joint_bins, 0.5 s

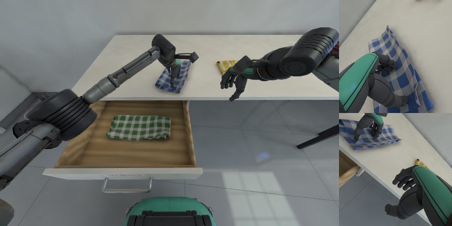R joints 65 66 -40 127 56 -79 42, 532 -221 866, 5 0 -100, 99 14 5, 50, tips 15 14 124, 21 79 125, 4 79 125, -13 79 122, -28 82 109. L joints 86 9 -62 65 42 -70 31, 701 -28 796, 0 0 -100, -95 31 0, 70, tips 15 -4 124, 21 -89 126, 4 -90 125, -12 -90 122, -28 -91 108. Torso joints 127. Base. Head 0 35. Camera 209 0 1151, 61 0 -79, 0 -100 0

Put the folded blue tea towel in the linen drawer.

128 128 128 128 128 128 128 132 128 128 128 128 128 128 128 128 128 128 128 128 128 128 128 123 144 137 135 153 136 83 186 128 128 128 128 128 128 127 128 127 128 128 128 128 128 128 128 128 128 128 128 128
